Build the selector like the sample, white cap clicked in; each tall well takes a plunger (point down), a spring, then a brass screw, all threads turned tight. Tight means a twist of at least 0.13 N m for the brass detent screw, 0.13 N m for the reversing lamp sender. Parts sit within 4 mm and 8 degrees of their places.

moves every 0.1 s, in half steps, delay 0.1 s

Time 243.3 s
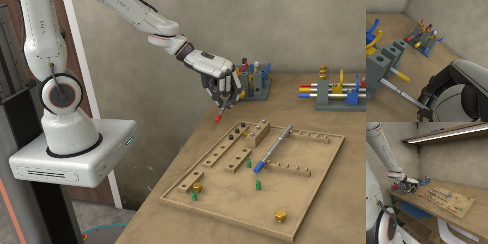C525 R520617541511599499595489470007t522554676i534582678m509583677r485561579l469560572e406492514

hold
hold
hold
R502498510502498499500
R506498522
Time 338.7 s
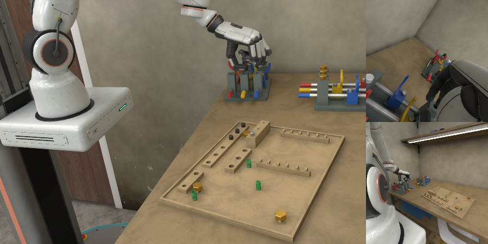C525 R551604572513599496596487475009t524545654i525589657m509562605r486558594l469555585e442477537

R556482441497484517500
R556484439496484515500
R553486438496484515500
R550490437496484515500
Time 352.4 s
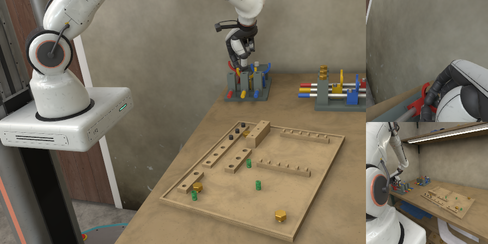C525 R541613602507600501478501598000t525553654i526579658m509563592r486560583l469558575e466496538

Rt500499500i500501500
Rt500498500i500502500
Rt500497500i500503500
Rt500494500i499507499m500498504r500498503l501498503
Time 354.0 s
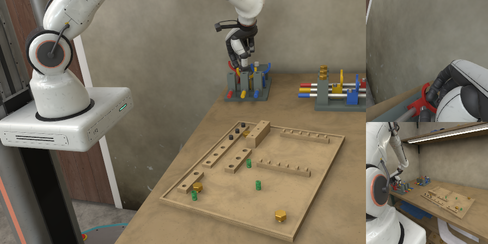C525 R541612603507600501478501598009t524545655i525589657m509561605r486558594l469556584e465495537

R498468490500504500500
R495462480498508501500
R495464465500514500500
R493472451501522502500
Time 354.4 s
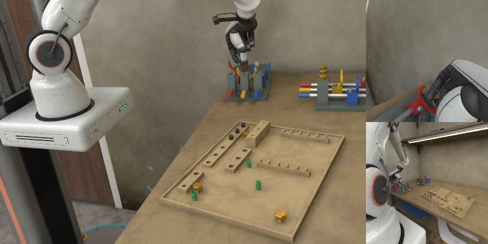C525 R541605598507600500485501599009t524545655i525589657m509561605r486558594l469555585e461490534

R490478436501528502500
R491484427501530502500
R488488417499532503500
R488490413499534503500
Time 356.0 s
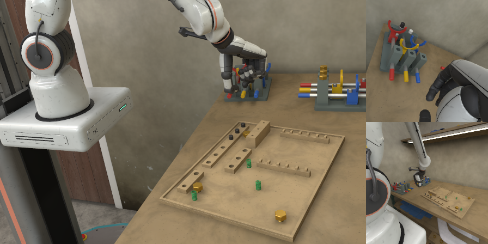C525 R533606524501600501580498560009t524545655i525589657m509561605r486558594l469555585e435470508

R491532423498532501500
R492538435500528500500
R493544452500520500500
R496544469497514499500
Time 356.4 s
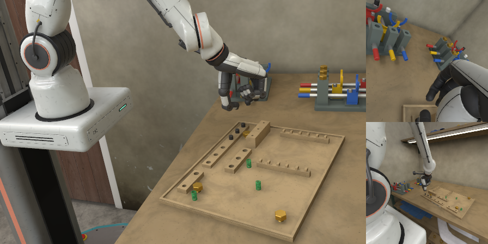C525 R531614509501600502591498542009t524545655i525589657m509561605r486558594l469555585e438471504

R499538483497510499500
R497528495
R498516501
hold
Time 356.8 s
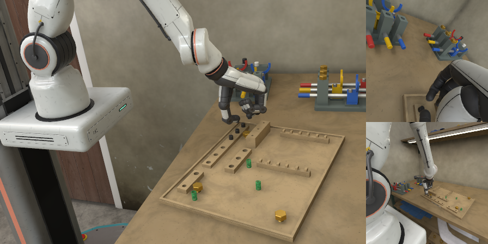C525 R531621507501600501592499538009t524545655i525589657m509561605r486558594l469555585e443474502

hold
hold
hold
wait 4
R498508501
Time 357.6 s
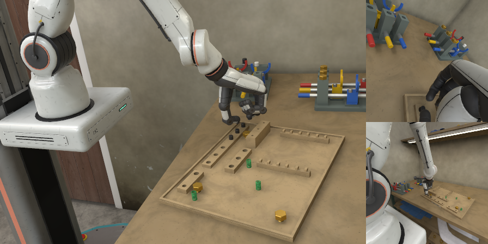C525 R531621507501600501592498538009t524545655i525589657m509561605r486558594l469555585e443474502

R498518501498500501500
R497520499
R499514498
R499506498
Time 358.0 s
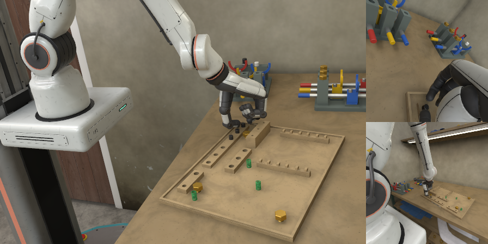C525 R531625507501600500592499538009t524545655i525589657m509561605r486558594l469555585e446475502

hold
hold
Rt500503500i500497500
Rt500505500i501495500
Ri501495500
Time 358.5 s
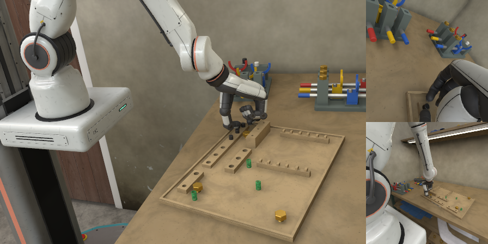C525 R531625507501600500592499538006t525547654i525587657m509561605r486558594l469555585e446475502

Rt500503500i501495500
Rt500502500i500495500
Rt500502500i500495500
Rt500503500i500495500
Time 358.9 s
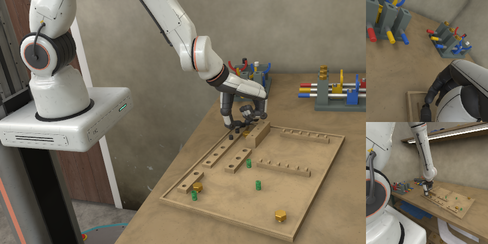C525 R532625507501600500592499538000t525550655i526581657m509561605r486558594l469555585e446475502

Rt500500499i500499499
Rt500503498i500497498m500500497r500500497l501501497
Rt501505497i501495497m500499495r500500496l501501496
Rt501506497i501495497r500500496
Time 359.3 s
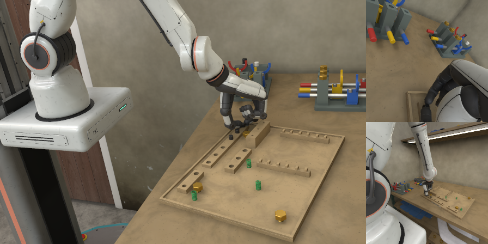C525 R531625507501600500592499538000t524551654i526579656m509561603r486558591l470556582e446475502

Rt501507497i501494497m500500495r499500496l501501496
Rm500500495r499500496
Rt501506498r500500496l501501497
Rm500500496r500501496l500501497
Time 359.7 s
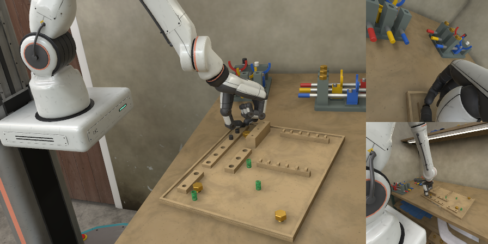C525 R531625507501600500592499538000t524551654i526579656m509561597r486558586l470557578e446475502

Rm500500496r500501496l500501497
hold
Rm500501496r500501496l500501497
hold
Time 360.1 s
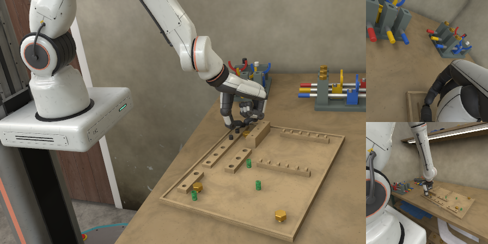C525 R531625507501600500592499538000t524551654i526579656m509561592r486558582l469558575e446475502

R497496499
R497486499m500502498r499502499l500501499
R498476501
R502470508500498500500
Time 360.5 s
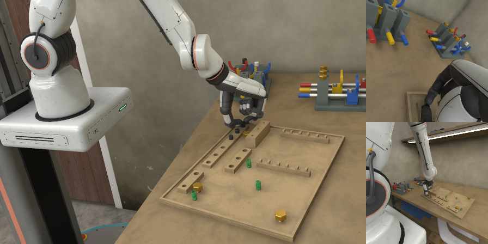C525 R531623507501600500592499538000t524551654i526579656m509564589r486560580l469560572e444474502

R504470518500492500500
R511470533500486500500
R517470547500482500500
R521470561501478502500
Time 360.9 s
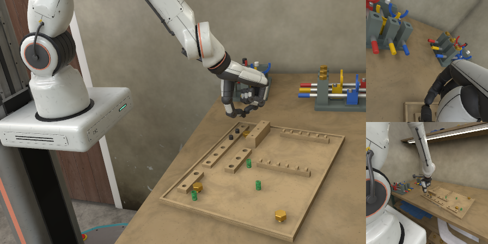C525 R534616514501600500588499547000t524551654i526579656m509564589r485560580l469560572e441473505

R524468571503474501500
R527466578502470499500
R530466583502468499500
R532466589502466499500
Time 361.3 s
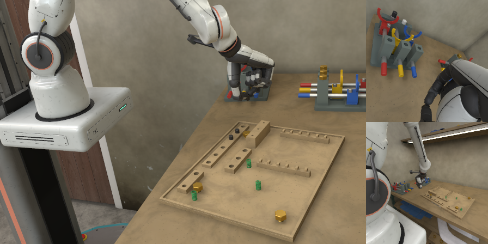C525 R540609531501600500576500565000t524551654i526579656m509564589r485560580l469560572e444474510

R532466589502466499500
R531466587503466501500
R531468585504468500500
R528474580504470500500
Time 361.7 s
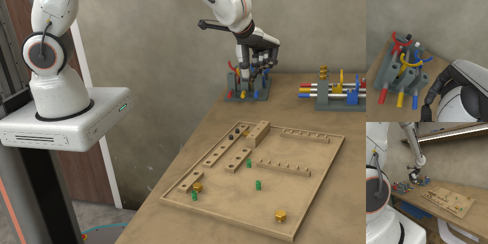C525 R547602551500600500556500583000t524551654i526579656m509564589r485560580l469560572e449477515

R524478571504474498500
R521484559504478498500
R516492548502482499500
R510504531502488499500
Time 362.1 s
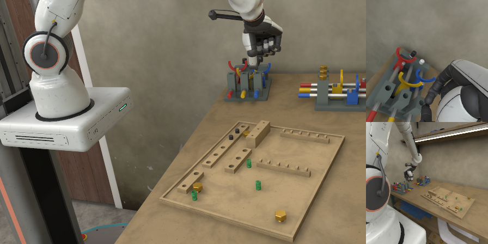C525 R552600565500600500541500591000t524551654i526579656m509564589r485560580l469560572e456482520

R505512515502494499500
R500508504
hold
hold
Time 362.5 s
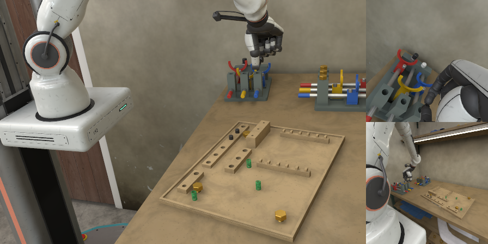C525 R553601567500600500538499592000t524551654i526579656m509564589r485560580l469560572e458483521

R497498499502500499500
hold
hold
R497502497
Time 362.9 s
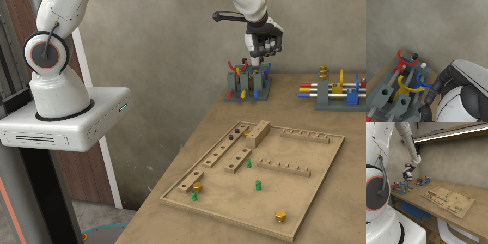C525 R553602567501600501538499592000t524551654i526579656m509564589r485560580l469560572e458483520

R496504495
R497506497
R497504499
R497504499
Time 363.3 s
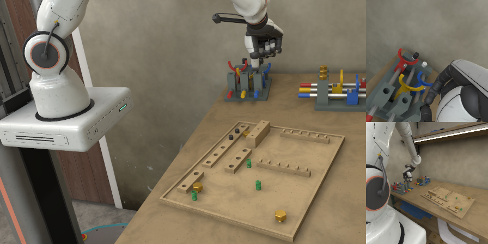C525 R553603567500600501538499592000t524551654i526579656m509564589r485560580l469560572e458484520

R497504499
R497506499
R497504499
R499504498
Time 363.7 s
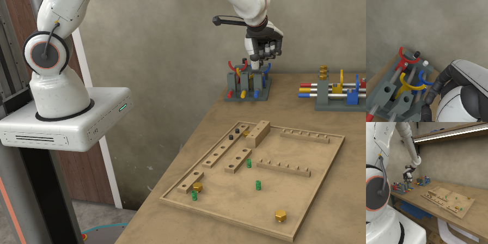C525 R553605567500600501538499592000t524551654i526579656m509564589r485560580l469560572e459484520

R499504498
R497502499
hold
hold
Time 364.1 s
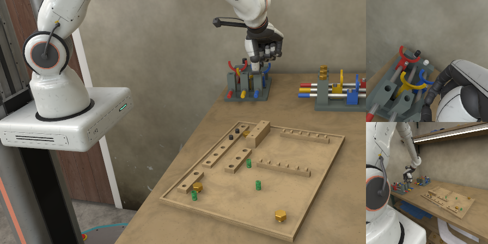C525 R553606567500600501538499592000t524551654i526579656m509564589r485560580l469560572e459485521

hold
Rt501503499i501497499
Rt501500500i500499500
Rt500499500i500501500
Rt500498500i500502500
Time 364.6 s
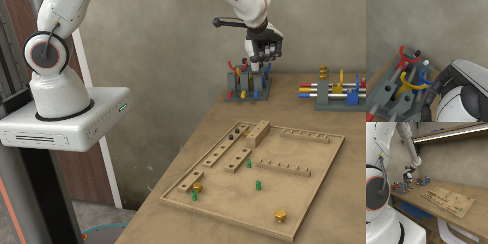C525 R553606567501600501538499592000t525551654i526579656m509564589r485560580l469560572e459485521

Rt499495500i499507500m500499505r500499502l501498503
Rt500494500i499508500m500499508r501495505l500498504
Rt500496500m500499508r500498508l501497508
Rm499500509r500499506l500499504
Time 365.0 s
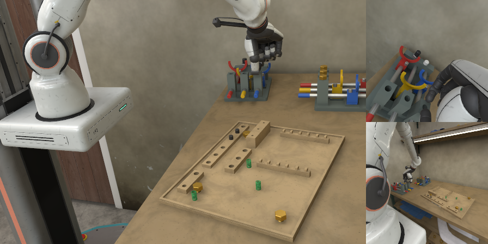C525 R553606567501600501538499592009t524545654i525587656m509563596r486557585l469557577e459485521

Rm499500508r500500504
Rm500498505r500500503l500500502
Rm500500503r500500503
Rm500500502r500500503
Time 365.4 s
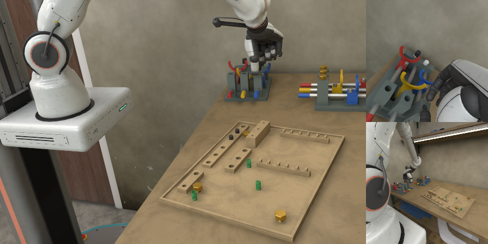C525 R553606567501600501538499592009t524545654i525588656m509561604r486557590l469557581e459485521

Rr500500503l501500502
Rr500500503l501500502
hold
R497492499l500499501
